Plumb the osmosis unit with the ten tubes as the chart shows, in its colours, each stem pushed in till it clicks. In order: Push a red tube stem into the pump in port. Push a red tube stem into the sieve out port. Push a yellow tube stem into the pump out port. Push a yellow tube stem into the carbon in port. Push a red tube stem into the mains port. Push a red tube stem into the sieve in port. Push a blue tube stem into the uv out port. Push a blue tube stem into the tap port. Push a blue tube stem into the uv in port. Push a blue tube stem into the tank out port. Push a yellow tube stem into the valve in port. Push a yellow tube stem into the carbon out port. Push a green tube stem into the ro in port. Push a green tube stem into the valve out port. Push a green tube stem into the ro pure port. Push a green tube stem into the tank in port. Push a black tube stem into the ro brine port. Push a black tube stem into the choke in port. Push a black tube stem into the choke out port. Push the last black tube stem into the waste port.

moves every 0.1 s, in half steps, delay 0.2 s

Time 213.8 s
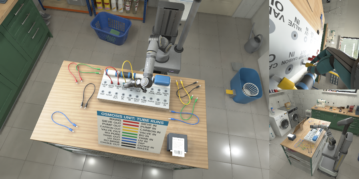C563 R490776406476572565406500465003t513527605i514548606m506538553e542721461

R493506504
R493506502
R496504499
R500504494t503515495i502485494
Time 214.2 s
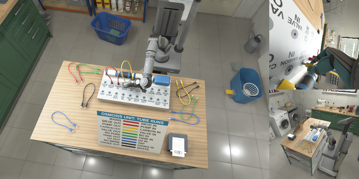C563 R488777407476572565406500465003t512527605i514548606m506538553e542721461

R505504491t504517494i503483493
R506504493t505520493i504481492
R504504501t505522492i503478491
R502506509t505523491i502476489
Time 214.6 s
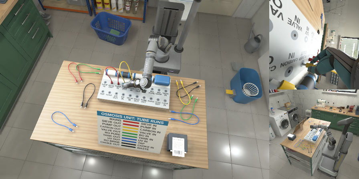C563 R488777406476572565406500465002t512528605i516548606m506538553e542722460

R495504511t506525489i505474487
R496506505
R498506499
R501506496i505475488
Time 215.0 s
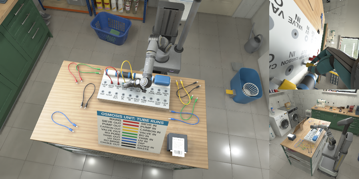C563 R488777407475572565406500465002t512528605i514548606m506538553e542721461

R501506496
hold
hold
hold
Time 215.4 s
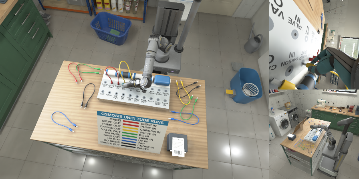C563 R488777406475572565406500465002t512528605i513548606m506538553e542722461

hold
hold
hold
R500500500
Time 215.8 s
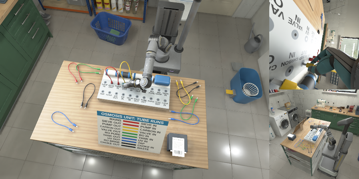C563 R488777406475572565406500465002t512528605i513548606m506538553e542722461

R500492500t507525490
R502482499
R503474497
R505478497t502519493i503481492
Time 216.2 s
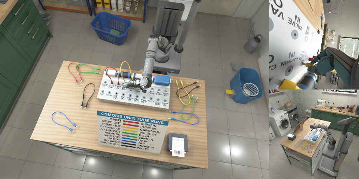C563 R488776406476572565406500465002t515528605i513548606m506538553e542721461

Rt499513496i502487495
hold
Rt498513496i500485495
Ri502486495
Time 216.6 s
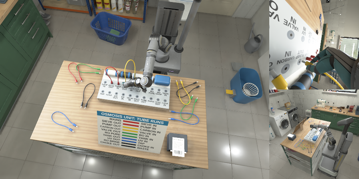C563 R489773406476572565406500465003t517528605i513548606m506538553e543721461

hold
hold
hold
R501508502
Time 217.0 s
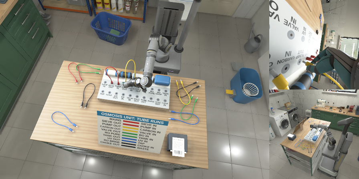C563 R489773406476572565406500465003t517527605i513548606m506538553e543721461

R505514505t497514496
R502516507
R498512506
R495508505
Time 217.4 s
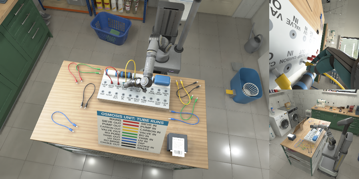C563 R490775407476572565406500465003t515527605i513548606m506538553e543720462

R493506504
R493506502
R493506502
R496504499
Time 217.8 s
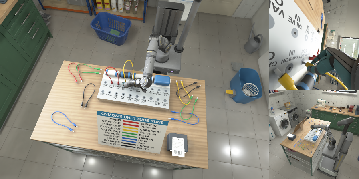C563 R489777408476572565406500465003t514527605i513548606m506538553e543721462

R496504493t502515495i503485495
R499504487t502518494i503483493
R504504487t503520493i504480492
R505504495t504521492i504478491
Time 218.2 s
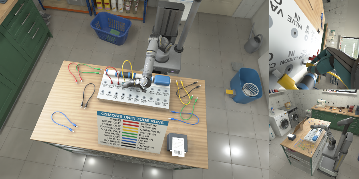C563 R488777407476572565406500465003t512528605i513548606m506538553e542721461

R503504505t505524490i505476489
R497504512t505525489i505474487
R495504511
R497506503
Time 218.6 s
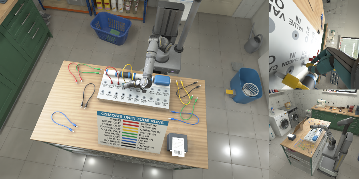C563 R489777407475572565406500465002t512529605i513548606m506538553e542721461

R499506498
hold
hold
hold
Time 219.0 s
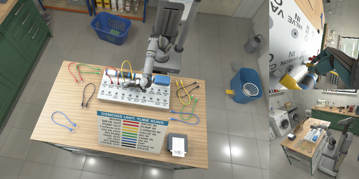C563 R488777407475572565406500465002t512528605i514548606m506538553e542721461

hold
hold
hold
hold
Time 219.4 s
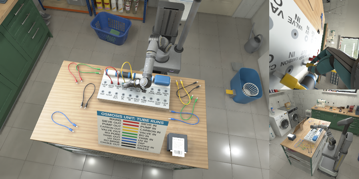C563 R488777407475572565406500465002t512528605i514548606m506538553e542721461

hold
Rt506525490
hold
R501502498
